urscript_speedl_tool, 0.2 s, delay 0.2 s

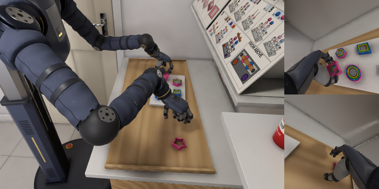R 142 578 578, 1 100 1, 97 0 -26, 65, tips 14 6 125, 24 87 126, 6 87 126, -10 40 66, -21 40 59. L 120 579 935, -1 100 1, -95 -1 -33, 43, tips 15 -16 124, 24 -74 125, 7 -74 126, -10 -42 56, -22 -41 51. Base. Camera 660, 0 62 79, 100 0 0

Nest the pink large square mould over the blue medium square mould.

speedl(in_tool([-0.121, 0.064, 0.030, -0.01, 0.02, 0.30]), a=5) # right
rq_move(81) # right
set_thumb([0.000, 0.000, 0.000]) # right
set_index([0.000, 0.000, 0.000]) # right
set_middle([0.000, 0.000, 0.000]) # right
set_ring([0.000, 0.000, 0.000]) # right
set_little([0.000, 0.000, 0.000]) # right
speedl(in_tool([0.191, -0.073, 0.001, -0.02, 0.00, 0.67]), a=5) # left
rq_move(180) # left
set_thumb([0.000, 0.000, 0.000]) # left
set_index([0.000, 0.000, 0.000]) # left
set_middle([0.000, 0.000, 0.000]) # left
set_ring([0.000, 0.000, 0.000]) # left
set_little([0.000, 0.000, 0.000]) # left
set_base([0.000, 0.000, 0.00])
